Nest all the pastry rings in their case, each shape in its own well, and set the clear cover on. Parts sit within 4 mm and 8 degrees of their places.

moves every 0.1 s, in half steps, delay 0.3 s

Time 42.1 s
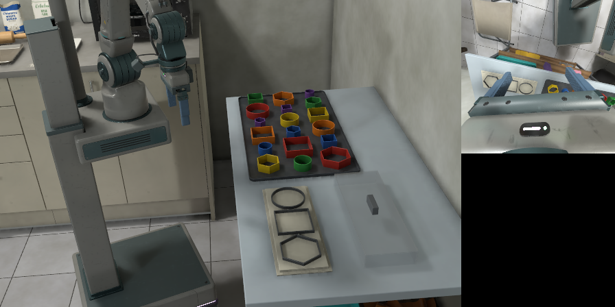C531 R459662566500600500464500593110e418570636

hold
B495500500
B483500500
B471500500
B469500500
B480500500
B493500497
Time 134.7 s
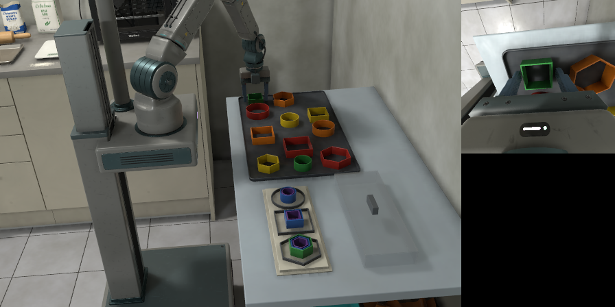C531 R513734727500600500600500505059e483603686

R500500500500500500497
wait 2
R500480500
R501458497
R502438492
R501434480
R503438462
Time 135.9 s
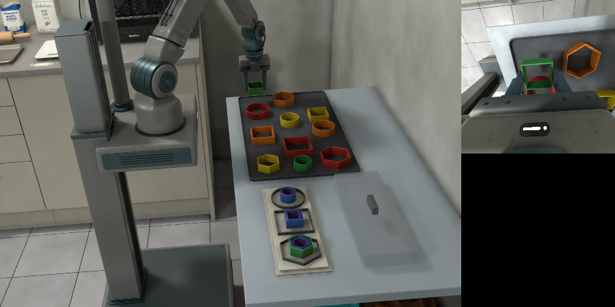C531 R513719722500600500600500505055e478594679

R510496382
R510498382
R510500382
R509500381
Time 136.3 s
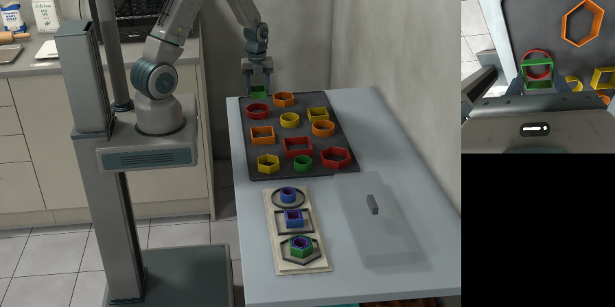C531 R515715701500600500600500505055e478586666

R509500381
R510498382
R510500382
R511500381
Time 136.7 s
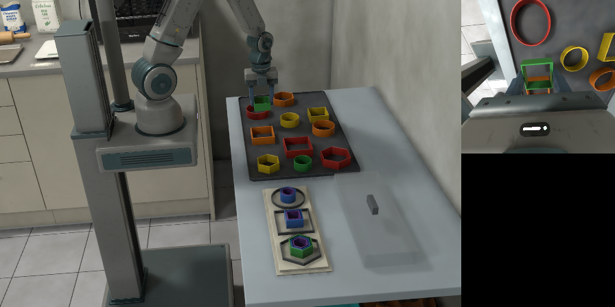C531 R517715677500600500600500505055e479582654

R510500380
R509500381e503496430
R510500382500500500500
R510500382
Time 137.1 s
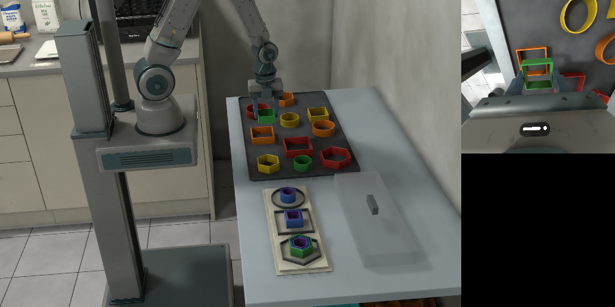C531 R520715653500600500600500505055e480579642

R510500382
R510500382
R511500381
R510500382
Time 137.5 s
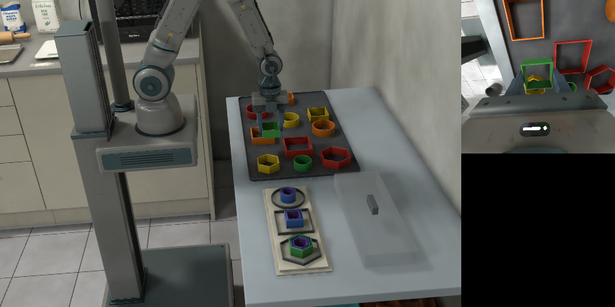C531 R522715629500600500600500505055e481579628

R510500382
R510500382
R509498381
R509500381
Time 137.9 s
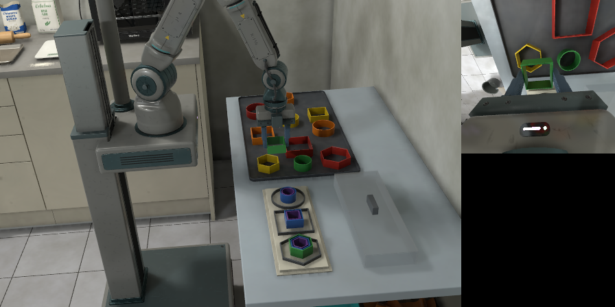C531 R524715605500600500600500505055e481580615

R510500382e498522433
R510500382
R511500381
R510500382
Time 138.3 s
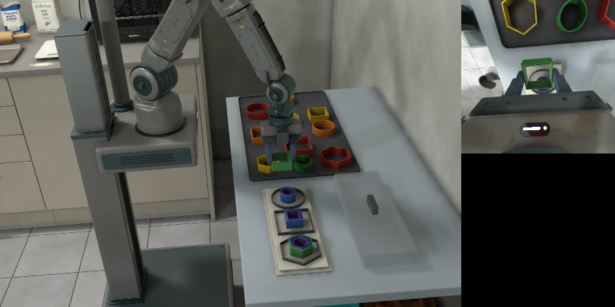C531 R527715581500600500600500505055e481583603

R511504384
R509510388
R508518398
R507526428
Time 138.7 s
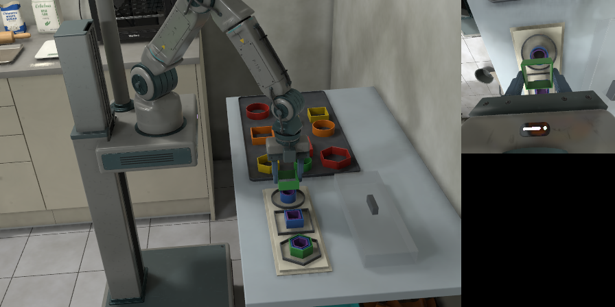C531 R529715557500600500600500505055e481589590

R504528459
R502520484
hold
hold
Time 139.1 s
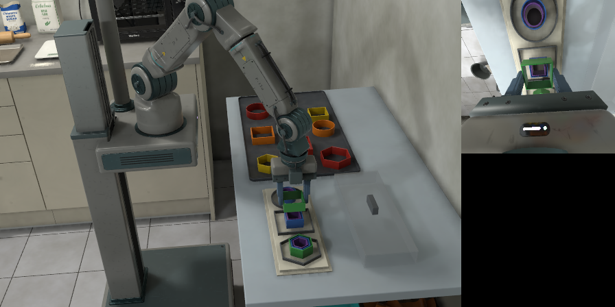C531 R531719539500600500600500505055e483597579

hold
hold
R499510503
R499522503
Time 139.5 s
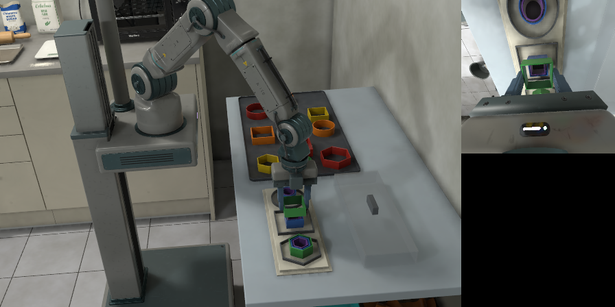C531 R531721537500600500600500505055e484599577

R499530503
R500530500
R500530500
R500528500
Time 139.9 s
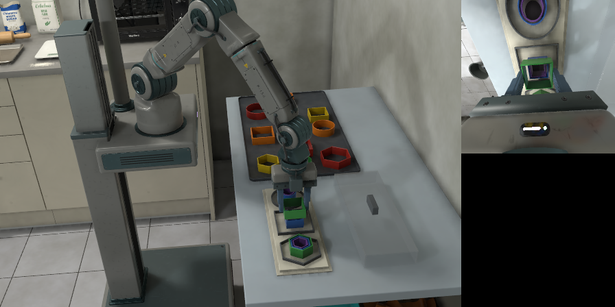C531 R531724538500600500600500505055e485600577

R500524500
R500518500
R500510500
hold
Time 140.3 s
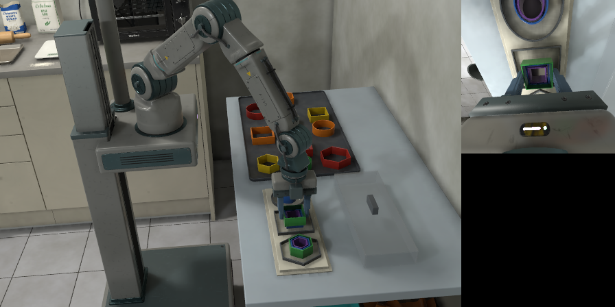C531 R531730538500600500600500505055e487604575

hold
hold
R500500500500500500509
hold
hold
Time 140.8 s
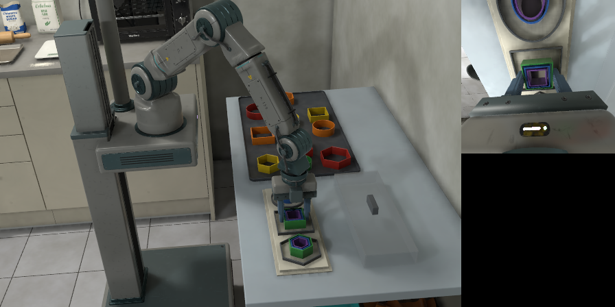C531 R531732538500600500600500505055e488605574

hold
R500490500
R500472500e485484503
R501458509
R504454524
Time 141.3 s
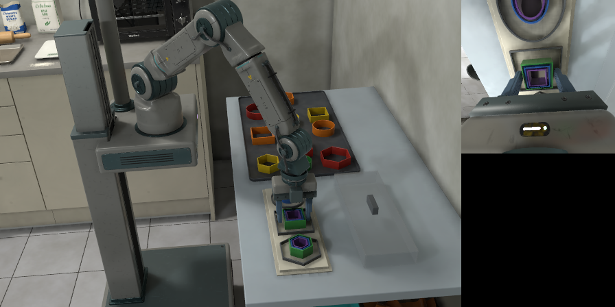C531 R531732538500600500600500505064e488605574

R510462551500500500506
R517470575
R521480595
R522488604
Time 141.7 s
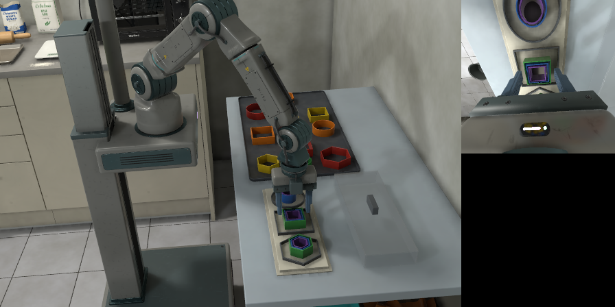C531 R531725540500600500600500505064e485601577

R524496607
R523498610
R523500610
R523500610
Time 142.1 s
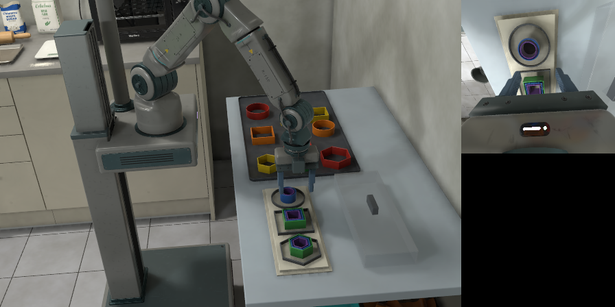C531 R535720557500600499600500505070e487594588

R524500607e515492550
R523500610
R522504604
R521510599
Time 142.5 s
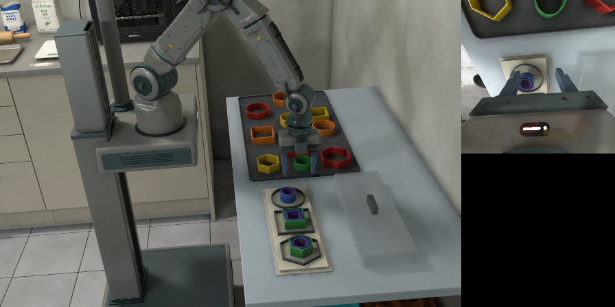C531 R539720579500600499600500504070e491591600

R518518580
R511522553
R505518525
R504508509
